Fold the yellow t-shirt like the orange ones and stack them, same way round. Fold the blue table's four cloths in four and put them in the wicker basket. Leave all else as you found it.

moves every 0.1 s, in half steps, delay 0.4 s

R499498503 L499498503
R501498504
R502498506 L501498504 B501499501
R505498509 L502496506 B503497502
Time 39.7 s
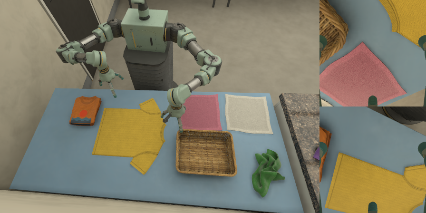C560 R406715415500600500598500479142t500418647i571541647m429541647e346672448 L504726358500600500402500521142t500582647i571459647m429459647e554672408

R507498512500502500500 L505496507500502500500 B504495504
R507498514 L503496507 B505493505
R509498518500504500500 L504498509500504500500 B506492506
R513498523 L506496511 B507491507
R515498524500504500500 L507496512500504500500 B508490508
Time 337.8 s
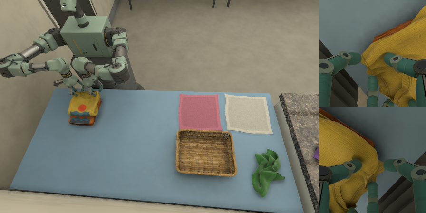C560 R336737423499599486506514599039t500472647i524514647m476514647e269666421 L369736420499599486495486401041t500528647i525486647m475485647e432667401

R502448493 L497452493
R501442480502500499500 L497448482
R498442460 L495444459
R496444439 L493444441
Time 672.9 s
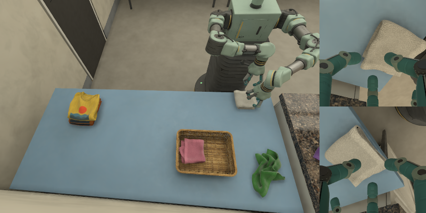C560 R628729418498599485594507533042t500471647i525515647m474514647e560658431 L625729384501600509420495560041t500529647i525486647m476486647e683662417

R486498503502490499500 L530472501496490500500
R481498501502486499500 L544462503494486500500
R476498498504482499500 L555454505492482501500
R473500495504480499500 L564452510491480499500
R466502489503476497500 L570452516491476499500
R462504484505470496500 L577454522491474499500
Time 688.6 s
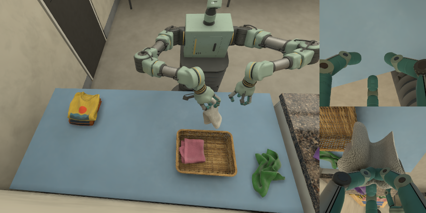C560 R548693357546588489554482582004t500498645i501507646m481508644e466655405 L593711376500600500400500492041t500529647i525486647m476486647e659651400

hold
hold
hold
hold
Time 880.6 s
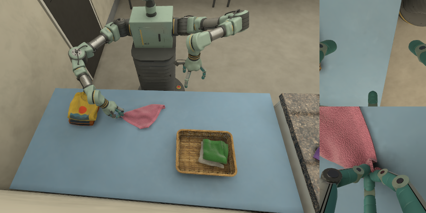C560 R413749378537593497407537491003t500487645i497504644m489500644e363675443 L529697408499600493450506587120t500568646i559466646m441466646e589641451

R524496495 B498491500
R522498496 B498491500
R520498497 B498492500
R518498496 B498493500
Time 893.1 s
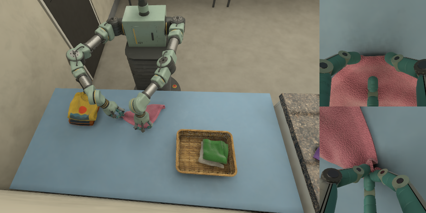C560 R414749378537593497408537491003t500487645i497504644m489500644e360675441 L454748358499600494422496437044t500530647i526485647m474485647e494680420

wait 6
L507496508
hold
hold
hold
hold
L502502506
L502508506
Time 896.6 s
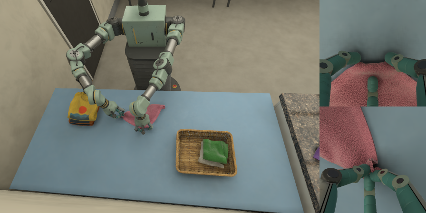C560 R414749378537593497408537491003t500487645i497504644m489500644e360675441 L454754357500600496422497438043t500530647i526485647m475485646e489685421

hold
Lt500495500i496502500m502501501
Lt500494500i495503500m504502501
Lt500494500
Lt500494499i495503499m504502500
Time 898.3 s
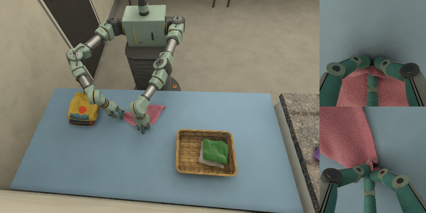C560 R414749378537593497408537491003t500487645i497504644m489500644e360675441 L454754357500600496422497438012t500511647i512494647m484490647e489685421

Li494503499
Li493504499
Lt500491495i489506494m507504497
Lt500478486i475515480m523513487
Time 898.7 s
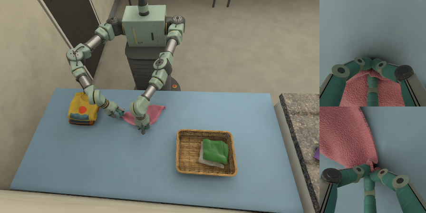C560 R414749378537593497408537491003t500487645i497504644m489500644e360675441 L454754357500600496422497438007t500506647i507496647m483490646e489685421

Lt500468476i464522463m535520473
Lt500466473i461524458m537521469
Lm535521470
L505502507
hold
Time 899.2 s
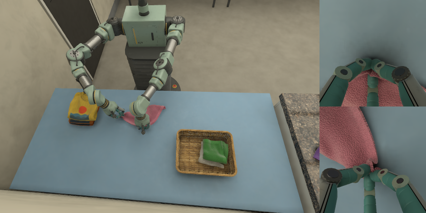C560 R414749378537593497408537491003t500487645i497504644m489500644e360675441 L454754357500600495422497438004t500503648i506495649m484491646e489685421

L505504507
hold
hold
hold
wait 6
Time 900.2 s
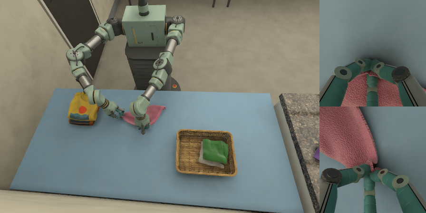C560 R414749378537593497408537491003t500487645i497504644m489500644e360675441 L454754357500600495422497438002t500502647i505495648m486491645e489685421

hold
L505502507
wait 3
R503488501500504504500 L509490512498500501500
R504478500500510506500 L515476516498502501500
R506466498500516513500 L521458522496504501500
R510458498499520515500 L524442525496506501500
R511448500500524517500 L526430531496506501500
R511442500499528520500 L526424535496506500500
R511436500500530522500 L527418539496506500500
R513430501500530522500 L528414541496508500500
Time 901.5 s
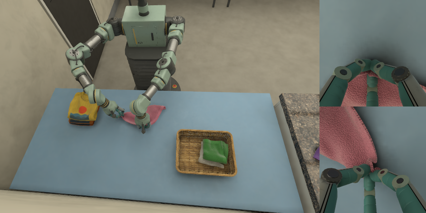C560 R414747378535594496406534495003t500487645i497504644m489500644e361673441 L455752358500600495421497439002t500502647i505495648m486491645e496682419

R515422505498530518500 L530410544496508500500
R518416513499528513500 L529406549494510500500
R521410522497526510500 L529404555494508500500
R525406531496524508500 L528402558494510500500
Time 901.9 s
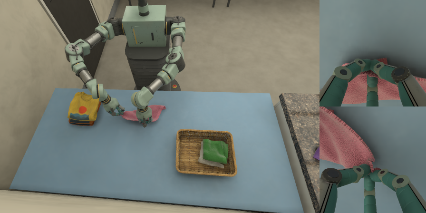C560 R415740377526596492404526506003t500487645i498504644m489500644e364664440 L458742362500600492419495441002t500502647i505495648m486491645e508671418

R528402541496524508500 L527404560494510500500
R528398545495524508500 L525404561494510500500
R526398546496524508500 L524404559493510498500
R523400545496524506500 L523404555493508498500
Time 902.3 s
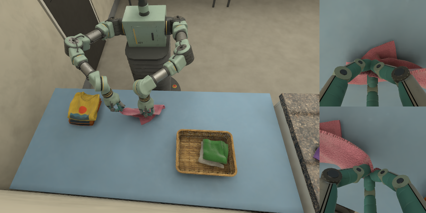C560 R417726378514598488404517523003t500487645i498504644m489500644e368654441 L463727369499599488416493446002t500502647i505495648m486491645e519659420

R518404542496522506500 L519404551493508498500
R515408539498520505500 L518408547496508500500
R513412536498518505500 L516412543496508500500
R513416534498516505500e526444529 L513416540497508499500
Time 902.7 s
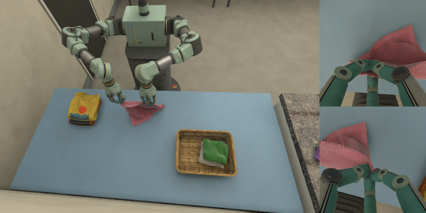C560 R421711384508598484407513535003t500487645i498504644m489500644e370642445 L467712378498599484414491451002t500502647i505495648m485491645e529648424

R512422532498514505500 L511422536497506499500
R509428529498512505500 L510428533497506499500
R507438525499510503500 L508438527
R506448521499510503500 L506448521497504499500
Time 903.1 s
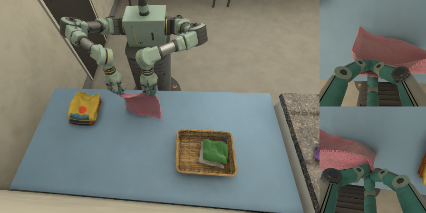C560 R424696390503598481412511546003t500487645i498504644m490500644e372632451 L470697386498598481411489455002t500502647i505495648m485492645e534639430

R504464516 L503464514
hold
R500492504 L502492506
hold
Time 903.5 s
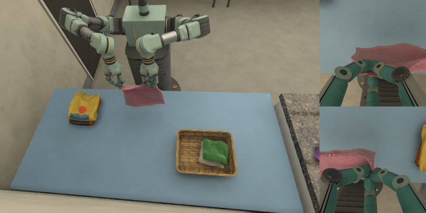C560 R426685394499598480415510552003t500487645i498505645m490500644e375624455 L472685391498598479410489458002t500502647i505495648m485492645e536632435

hold
hold
hold
L499498503
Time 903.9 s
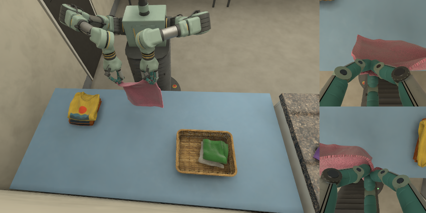C560 R426680396498598480416509554003t500487645i498505645m490500644e376621457 L472681392498598479409489459002t500502647i505494648m485492645e536629437

L498498501
L497498499
hold
hold
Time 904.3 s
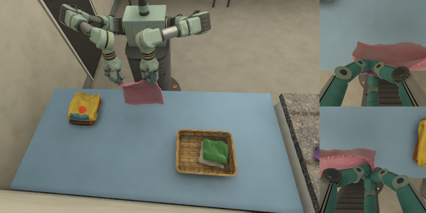C560 R426681396498598480416509554003t500487645i498505645m490500644e376621457 L473681392498598479409489459002t500502647i505494648m485492645e537629437

hold
hold
hold
hold
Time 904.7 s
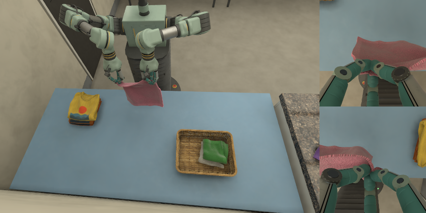C560 R426681396498598480416509554003t500487645i498505645m490500644e376621457 L472681392498598479409489459002t500502647i505494648m485492645e536629436

hold
hold
hold
hold
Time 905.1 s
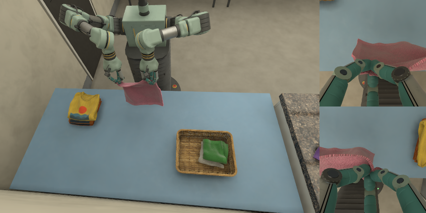C560 R426681396498598480416509554003t500487645i498505645m490500644e376621457 L472681392498598479409489459002t500502647i505494648m485492645e536629436

hold
hold
hold
hold
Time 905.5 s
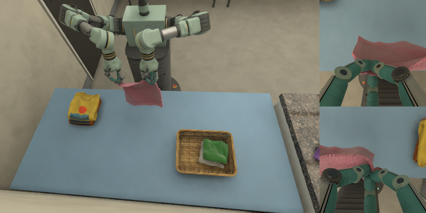C560 R426681396498598480416509554003t500487645i498505645m490500644e376621457 L472681392498598479409489459002t500502647i505494648m485492645e536629436

hold
hold
hold
hold
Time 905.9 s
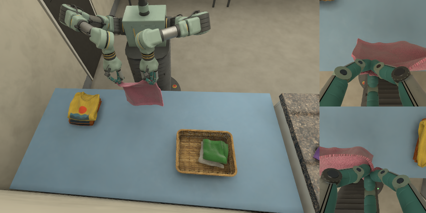C560 R426681396498598480416509554003t500487645i498505645m490500644e376621457 L472681392498598479409489459002t500502647i505494648m485492645e536629436

hold
hold
hold
hold
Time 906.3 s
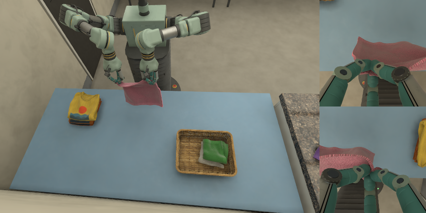C560 R426681396498598480416509554003t500487645i498505645m490500644e376621457 L472681392498598479409489459002t500502647i505494648m485492645e536629436

hold
hold
hold
hold
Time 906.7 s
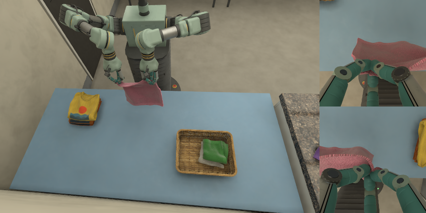C560 R426681396498598480416509554003t500487645i498505645m490500644e376621457 L472681392498598479409489459002t500502647i505494648m485492645e536629436

hold
hold
hold
hold
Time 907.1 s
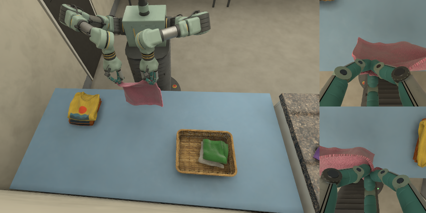C560 R426681396498598480416509554003t500487645i498505645m490500644e376621457 L472681392498598479409489459002t500502647i505494648m485492645e536629436

hold
hold
hold
hold
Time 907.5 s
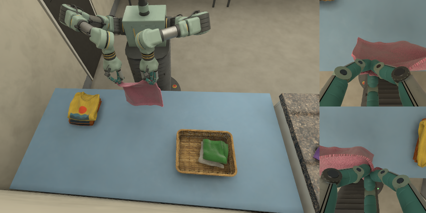C560 R426681396498598480416509554003t500487645i498505645m490500644e376621457 L472681392498598479409489459002t500502647i505494648m485492645e536629436

hold
hold
R501498519502500499500 L503498518502500499500
R500500534504500500500 L504498535506500500500
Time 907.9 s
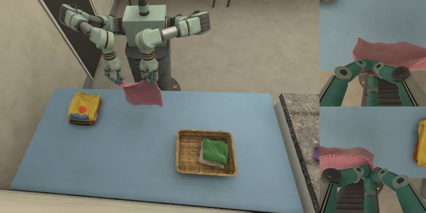C560 R426681396498598480416509554003t500487645i498505645m490500644e376621457 L472681392498598479409489459002t500502647i505494648m485492645e536629436

R501502553506500500500 L508502550508502499500
R502506561508500499500 L510504560511502500500
R501512566510500498500 L511510562513500500500
R499518566515500499500 L511514564515500499500
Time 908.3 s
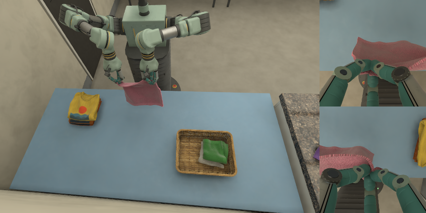C560 R426681397498598480416509554003t500487645i498505645m490500644e376621457 L472681393498598479409490459002t500502647i505494648m485492645e536629436

R498526563516500498500 L512522560516500498500
R498532558516500498500 L513530557516500498500
R497548555516500498500 L511546553516500498500
R497562548516500498500 L511562547516500498500
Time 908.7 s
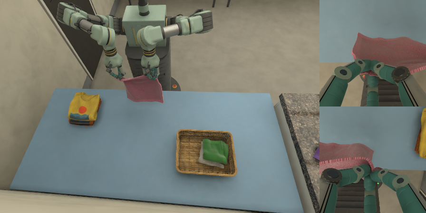C560 R426682406499599484416507554003t500487645i498505645m490500644e373620460 L474683402498599485409492459002t500502647i505494648m485492645e539629438

R497576533516500498500 L509574531516500498500
R496582512516500498500 L506582511516500498500
R496584482515500499500 L502584482515500499500
R493584458513500500500 L499584458515500499500
